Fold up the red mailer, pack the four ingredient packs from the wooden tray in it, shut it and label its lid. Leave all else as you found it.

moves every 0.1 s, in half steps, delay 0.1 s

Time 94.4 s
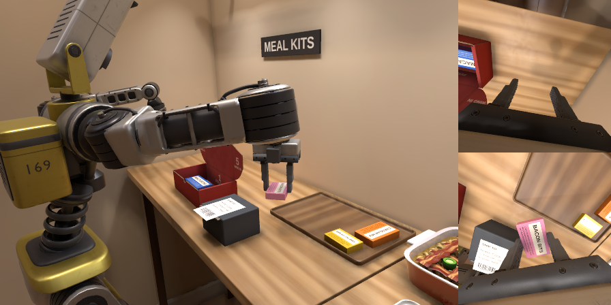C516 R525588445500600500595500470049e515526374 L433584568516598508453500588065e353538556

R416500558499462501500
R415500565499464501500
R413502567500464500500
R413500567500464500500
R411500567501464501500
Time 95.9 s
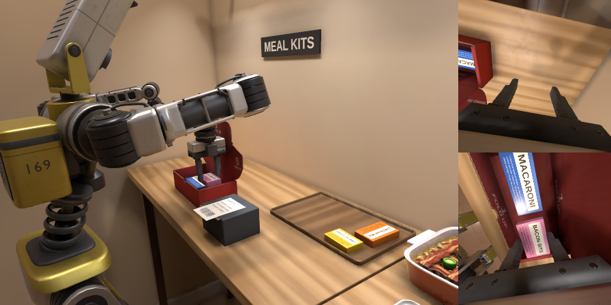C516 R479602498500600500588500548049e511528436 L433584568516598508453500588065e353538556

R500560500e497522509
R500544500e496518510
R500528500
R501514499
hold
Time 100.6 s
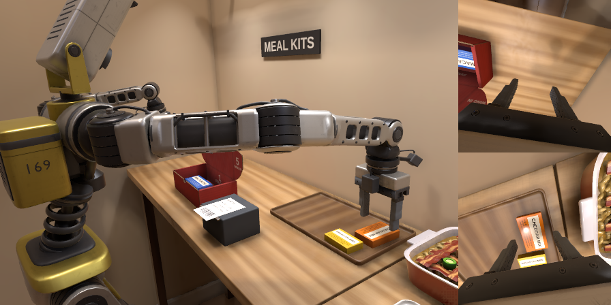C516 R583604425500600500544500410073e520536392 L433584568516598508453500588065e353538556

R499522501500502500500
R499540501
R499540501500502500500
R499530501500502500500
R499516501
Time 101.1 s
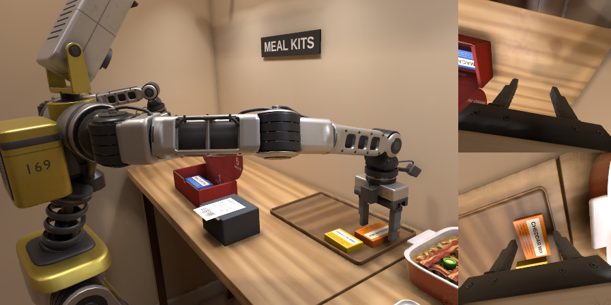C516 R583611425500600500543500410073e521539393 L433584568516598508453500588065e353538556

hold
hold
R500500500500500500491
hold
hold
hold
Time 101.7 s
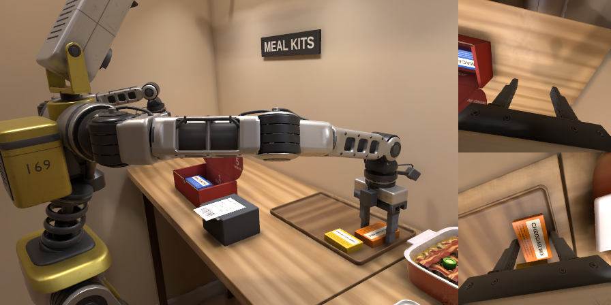C516 R583612426500600500543500410064e521540394 L433584568516598508453500588065e353538556

R500500500500500500488
hold
R500496500
R500484500
R500468500500500500497
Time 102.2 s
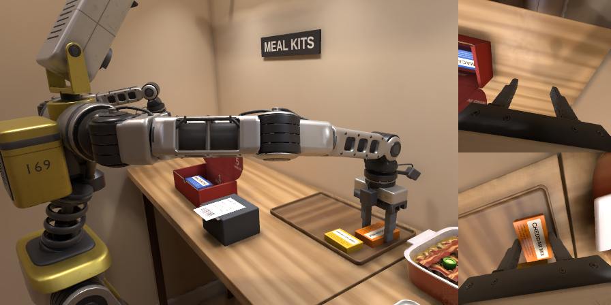C516 R583612426500600500543500410054e521540394 L433584568516598508453500588065e353538556

R500452500
R500446500
R499462499
hold
hold
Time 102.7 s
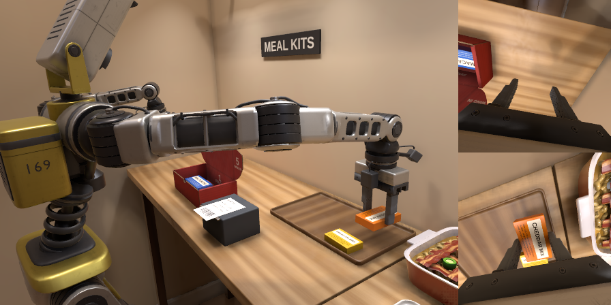C516 R583601426500600500543500410054e520535391 L433584568516598508453500588065e353538556

hold
hold
R472470520500486500500e497476480
R444444538500472500500e491458461
R424442541500468500500e488460455
R413458538500468500500
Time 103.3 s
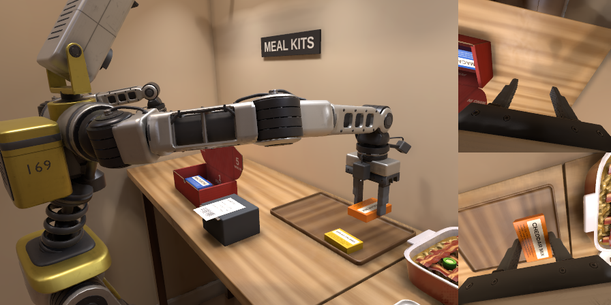C516 R577595430500600500552500415054e519530387 L433584568516598508453500588065e353538556

R407474536500468500500
R402484533500468503500
R400492531500468503500
R402496533500470500500
R403498537500470500500
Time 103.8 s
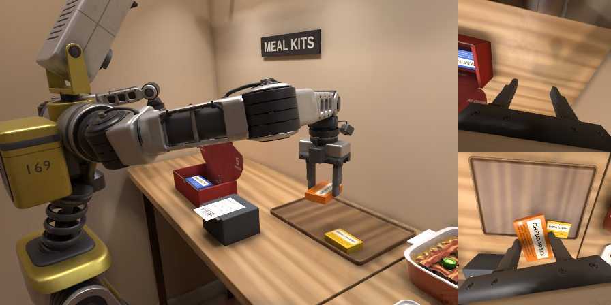C516 R552588439500600500575500434054e516525377 L433584568516598508453500588065e353538556

R403498543500468503500e502488510
R405500547500468503500e505486521
R406500548500470503500e508490532
R408500550500470500500e508486538
R408500550500470500500
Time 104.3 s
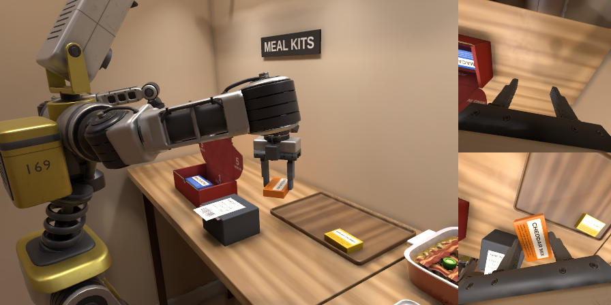C516 R525588451500600500591500459054e517523380 L433584568516598508453500588065e353538556

R409500548500470503500
R409502548500470503500
R409500551500470500500
R409500551500470500500e499484579
R409502551501470501500e493484582
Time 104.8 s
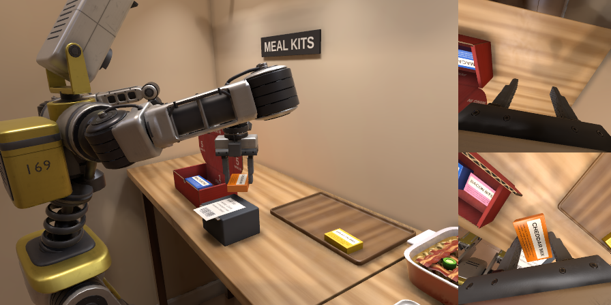C516 R500588465500600499599499487054e519519397 L433584568516598508453500588065e353538556

R415504554501470501500
R426506565500468500500
R442506580500468500500
R459502591501470501500
R472498598501470501500
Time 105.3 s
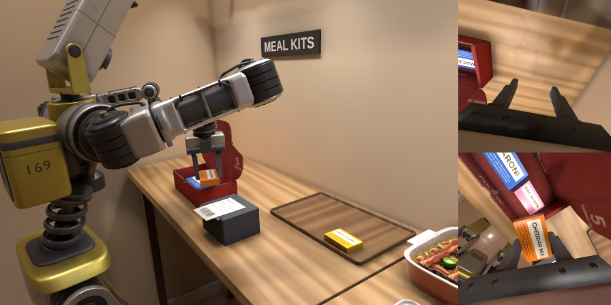C516 R479589482501600499599499517054e515518422 L433584568516598508453500588065e353538556

R476494602501470501500
R476496599500470500500
R476506594500472500500
R476516585501478499500
R479524568503488500500
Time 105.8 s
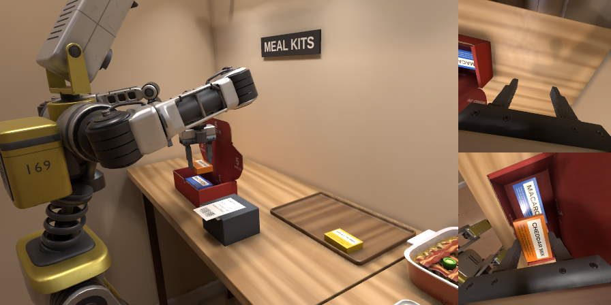C516 R471589509500600499590501543054e503522446 L433584568516598508453500588065e353538556

R482530547
R492544526
R499556510
R501550501e496518507
R501534501
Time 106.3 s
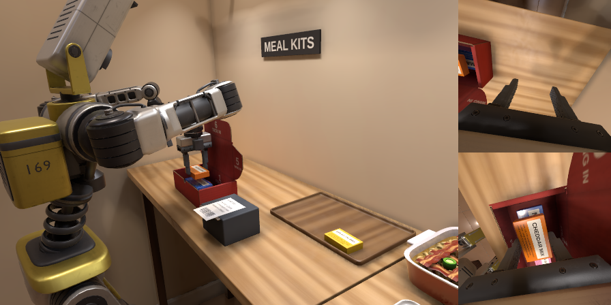C516 R466600520500600500588500548054e495530455 L433584568516598508453500588065e353538556

R501516501
hold
hold
R500500500500500500512
hold
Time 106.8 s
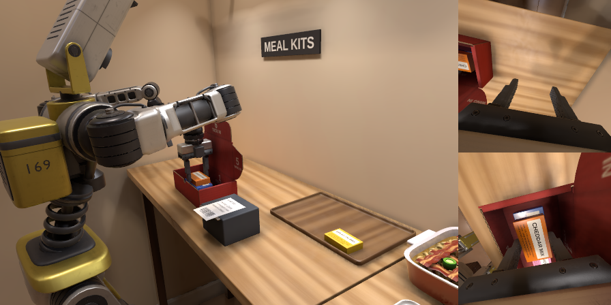C516 R466604520500600500588500548054e495532456 L433584568516598508453500588065e353538556

hold
hold
R500490500
R501470499
R505450489
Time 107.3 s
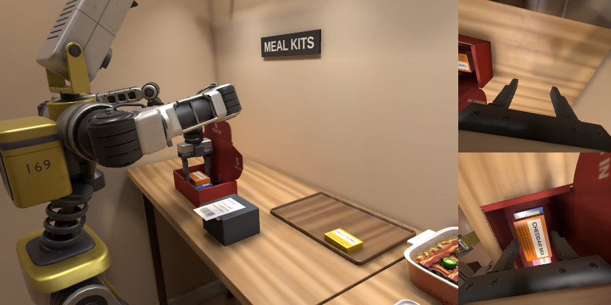C516 R466603520500600500588500548066e495531456 L433584568516598508453500588065e353538556

R514436471
R526444447
R538466420
R546484406500502500500
R549492400
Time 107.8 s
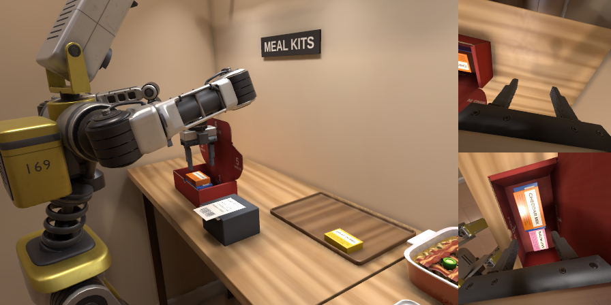C516 R473590506500600501588500548066e504522445 L433584568516598508453500588065e353538556

R549496400
R552496403497502500500
R558496406
R563496408e525496393
R568498413e517498394
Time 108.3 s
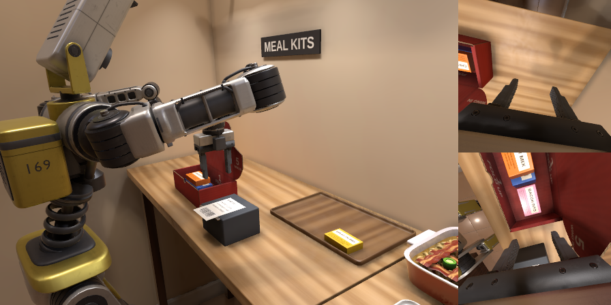C516 R488588479500600500589500547066e517520418 L433584568516598508453500588065e353538556

R569498417
R576498421500502500500
R582500424
R582500426
R584500428499502499500
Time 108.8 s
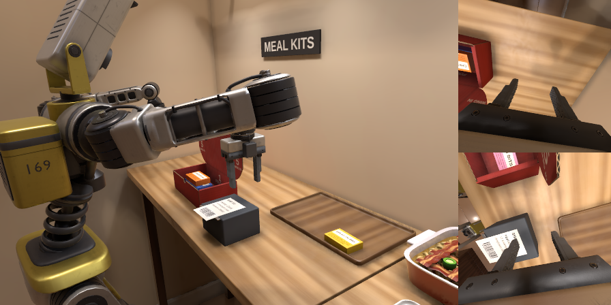C516 R509588457500600501589500546066e519523388 L433584568516598508453500588065e353538556

R584504431e482512430
R584510431
R587514433499502499503
R587522436
R588530440
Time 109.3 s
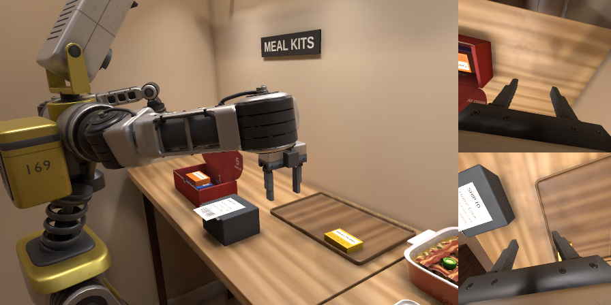C516 R532590438500600500590500544069e514528370 L433584568516598508453500588065e353538556

R587536445
R584540450500502500500
R578542456
R567538462e506504511
R553530471
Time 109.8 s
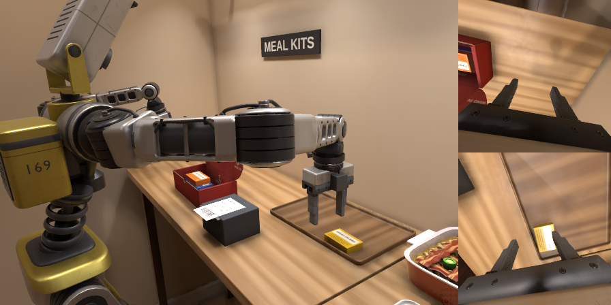C516 R555601424499600500590500543069e513533366 L433584568516598508453500588065e353538556

R535518484
hold
R503500500
hold
hold
R500500500
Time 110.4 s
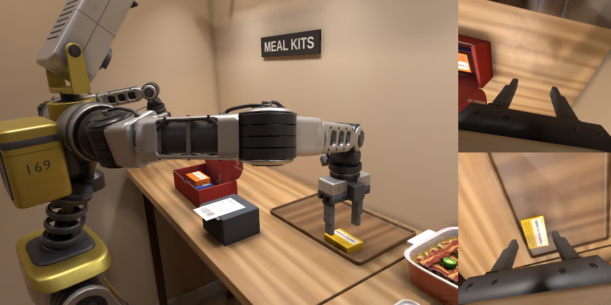C516 R561604421500600500590500544069e514533368 L433584568516598508453500588065e353538556

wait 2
R501520501
R503540500
R503540500
R503528500
R500514500
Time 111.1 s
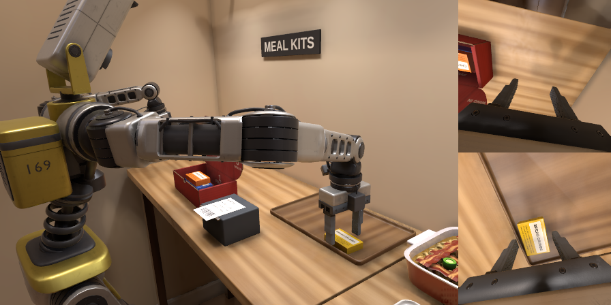C516 R562611421500600500590500543069e515535370 L433584568516598508453500588065e353538556

hold
hold
R500500500500500500490
hold
hold
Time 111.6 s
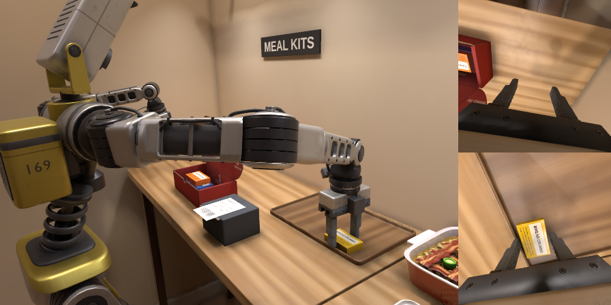C516 R561612421500600500590500543059e515535370 L433584568516598508453500588065e353538556

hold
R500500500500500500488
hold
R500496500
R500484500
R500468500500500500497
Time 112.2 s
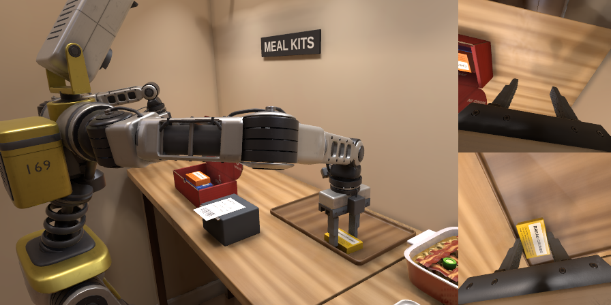C516 R561612421500600500590500543049e515535370 L433584568516598508453500588065e353538556

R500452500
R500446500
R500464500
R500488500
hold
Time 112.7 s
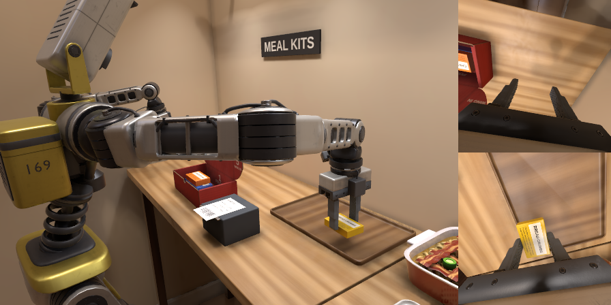C516 R561601421500600500590500544050e514533368 L433584568516598508453500588065e353538556

hold
R476468522 L504494501501512501497
R450438540 L509488503501524504494
R430438549500498500500e496476496 L509486506501530504500
R419458547 L510486504500530503497
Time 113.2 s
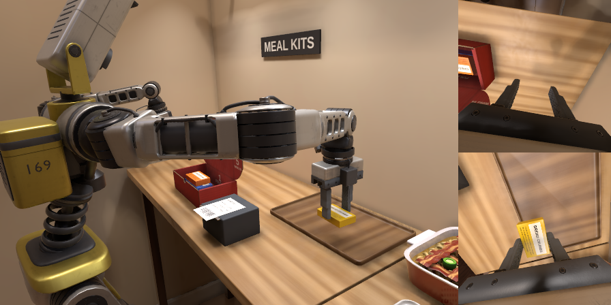C516 R556594425500600500590500544049e513531368 L434582568515599507461499592059e355538556

R412476545 L510486504500528503500
R407488544500498500500 L509486503501528504497
R408496550 L509486503503530503500
R412498557 L510486504503530503500
R415500565e516478549 L510488504500528503500
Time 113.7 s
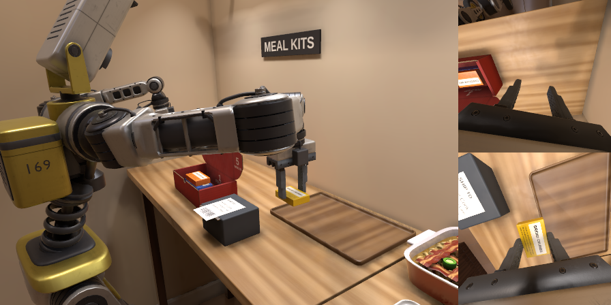C516 R532588438501600500589499545049e514528369 L437578569513599504489497599053e359537557

R419502569500498503500 L509488503500528503494
R421500568 L509486503501528504500
R421500568500498500500 L510484504501528504497
R421500568 L510486504501528504500
R419500569 L507488504501528504497e516488501
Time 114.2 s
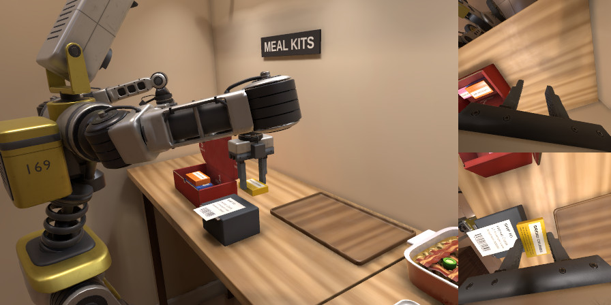C516 R510588457500600499589500546049e518523386 L439575570511599502516497599044e364536558

R421500571501498501500e500482592 L507488504500530503500
R425500572e493482596 L510486504501530501500
R435500582 L510486504503528503500
R446502587 L509486506501528504494
R456510588501498501500 L510486504500528503500
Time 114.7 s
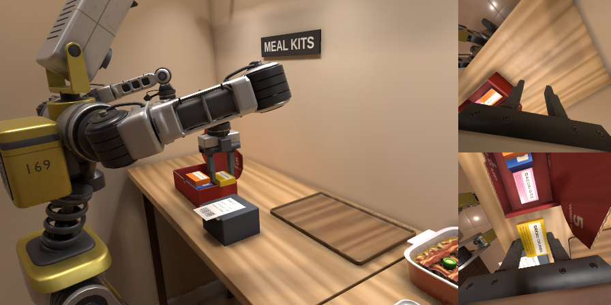C516 R489588477500600500588500547049e517519412 L442571571508600500543496590041e368533558

R463518581 L509486503500528503497
R471526564 L509486503501528504500
R480532547 L509486503501528504500
R489546526 L510486504501530504500
R497558509 L509486506503530503494
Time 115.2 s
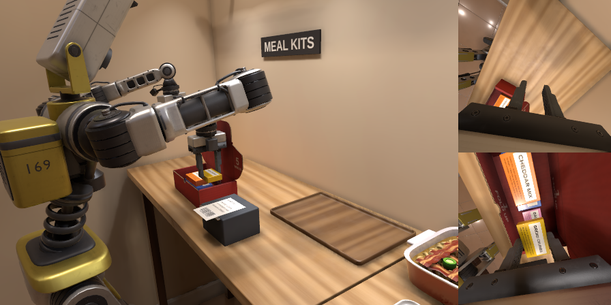C516 R479594496500600500588500548049e511523434 L444567572504600499566498575032e374532558

R501556501 L507486504503528503500
R500546500e497516509 L509486503500528503497
R499534501 L510488504500528503500
R499522501 L509488506501526504500
R500512500 L506492503501516501500
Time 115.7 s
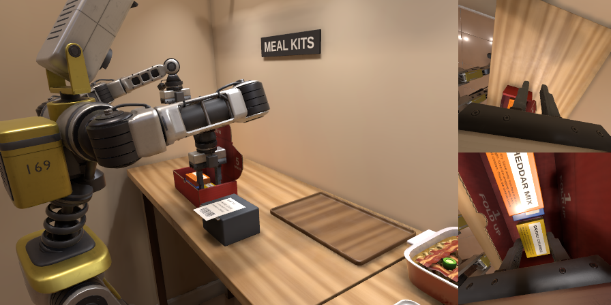C516 R479607498500600500588500548049e510529437 L446563573501600499584499554023e379530558

L501498499500506500500
hold
hold
R500500500
hold
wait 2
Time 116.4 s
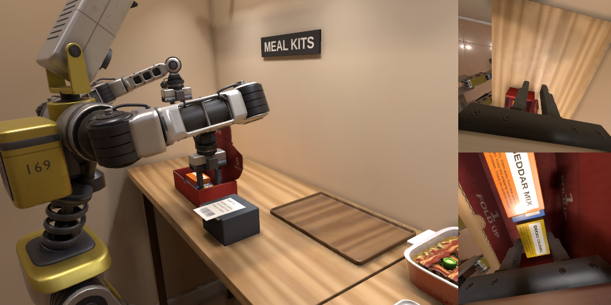C516 R478608498500600500588500548049e510530437 L447562573500600500588500548023e380529558

R500500500500500500512
hold
hold
R500486500 L510502490499500499500
R501468499 L524504478494500497500
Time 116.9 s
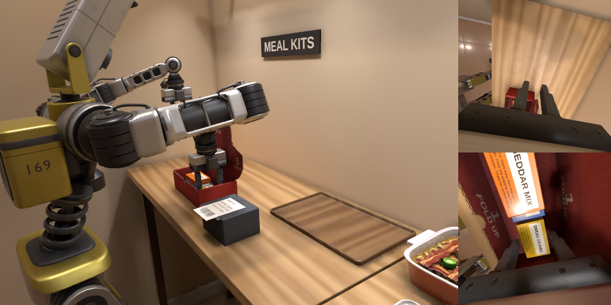C516 R478608498500600500588500548061e510530437 L447562573500600500588500548023e380529558

R501448499 L531506471491500494500
R500432500500500500497 L529506470491500494500
R500416503 L528506471493500496500
R501404504500500497483 L528506471493500496500
R502400507501500496500 L529504473493500493500
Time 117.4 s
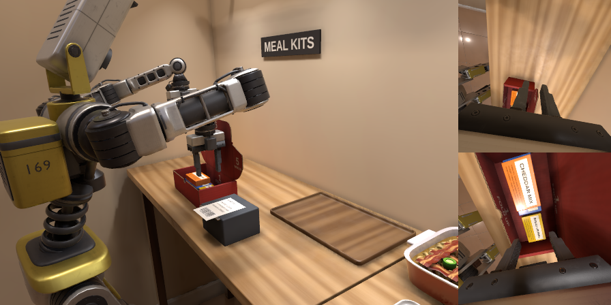C516 R479590498500600501588500548044e510522435 L455564566504600493588500548023e384531558

R502400510504500493484 L526504475493500493500
R503400511504500490500 L522506477493500496500
R504400513504500490483e477444498 L521506478494500497500
R506400514504500490500e474446498 L519504480494500497500
R507402515505500489491e473452499 L518502481496500496500
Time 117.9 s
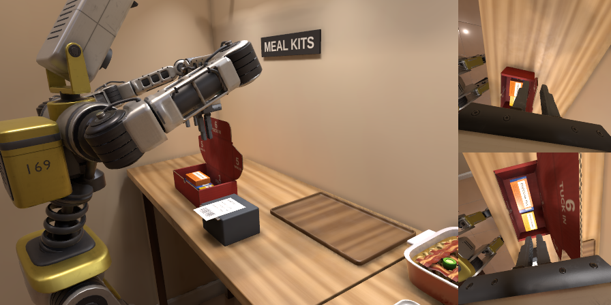C516 R480559501509599505587490548009e505505433 L462565558509599486588499548023e389533557

R522424521505500489500e479466502 L515502484496500496500
R540452530505500489500 L514502486
R546482530506500491500 L514504488496500499500
R541504523504500493500 L511504491
R526510514 L506502494499500499500
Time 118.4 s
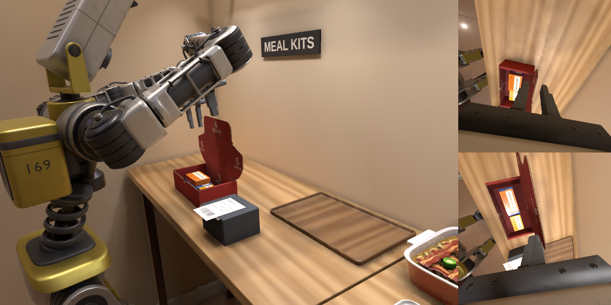C516 R488547507517598509586480547000e501500434 L466566555511598483588499548023e391533557

hold
hold
hold
hold
R507516504
R510530507500502500500
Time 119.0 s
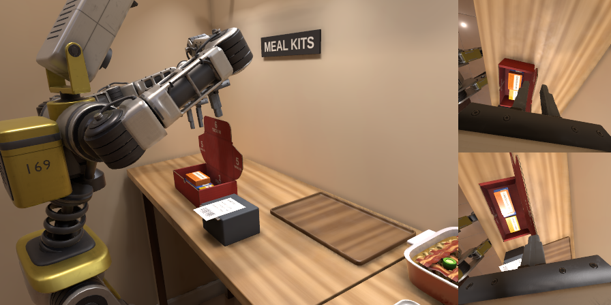C516 R490548509519598510586479547000e501501435 L466566554512598483588498548023e391534557

R501526501
R487512493
R479512488
R476516488
R476520488
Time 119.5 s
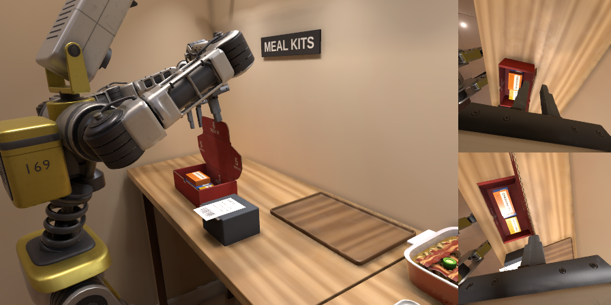C516 R489552508519598510586478546000e502503435 L466566554512598483588498548023e391534557

R473524485 L501500501
R469532484
R466540481
R469550484
R474556486
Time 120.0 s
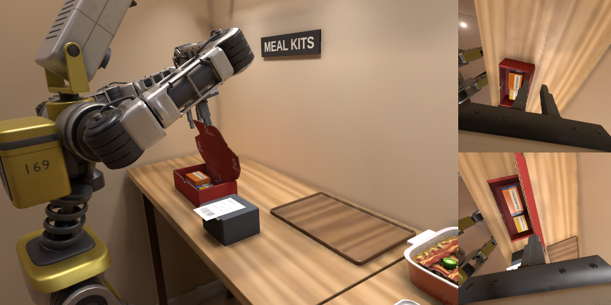C516 R480555503520597511586478546000e502502434 L466566554512598483588498548023e391534557

R481552490
R487548493
R494548497
R501540501e501510504
R503490503
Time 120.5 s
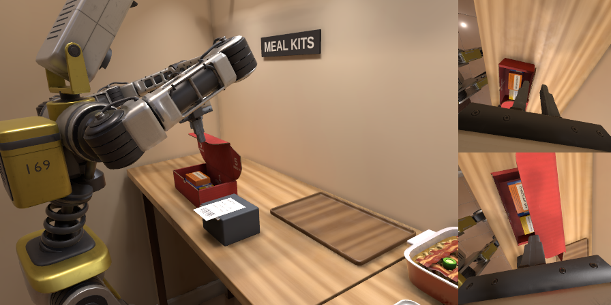C516 R475567501519598510586479546000e504506435 L466566554512598483588498548023e391534557

R507438501500500503510
R528420494503500508509
R555430481505498515516
R567456459505498518500
R567484439503498520508
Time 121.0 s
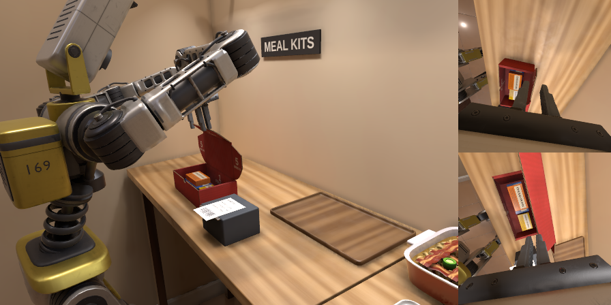C516 R482555499513599512587483546016e506503428 L466566554512598483588498548023e391534556

R564506431503498520500
R563522435505500518500
R556542459503500517500
R546554484503500514500e518540464
R537550499503500511500e511530483
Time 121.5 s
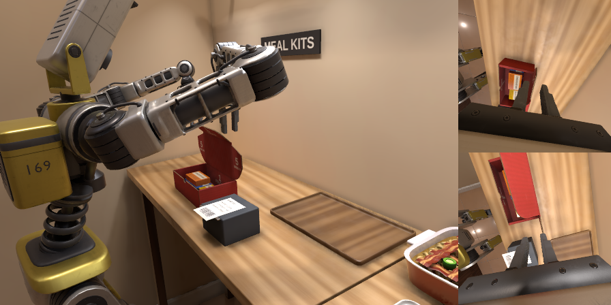C516 R499558484494599516588497547024e517513405 L466566554512598483588498548023e391534556

R527538501502500507500
R513520501501500504500
R504506501
hold
hold
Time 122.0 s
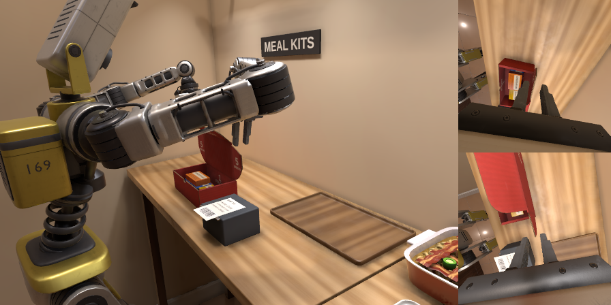C516 R505566484488598518588502547024e518519403 L466566554511598483588498548023e391534557

hold
R501500501 L501500501
R501500504 L501500504 B498500499
R504500507 L506500506 B496500498
R509500508500498500500 L509500508 B493500498
R513500513 L510500513 B491500497
R514500517 L512500517 B490500496
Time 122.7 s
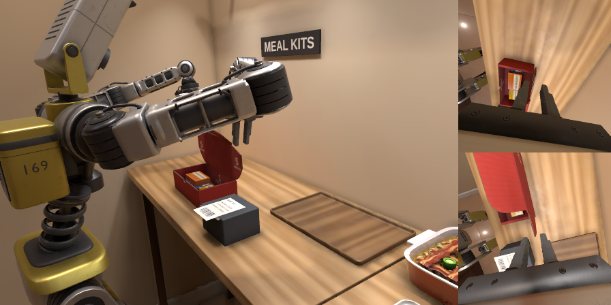C516 R505566484488598517588502547024e517519402 L467566554511598482588498548023e392533555

R516500521 L514500517500498500500 B489500496
R519500524500498500500 L517500519 B487500495
R519500524 L516500524500498500500 B486500495
R520498525 L516500524 B485500494
R522500526500498500500 L516500524501498499500 B485500494
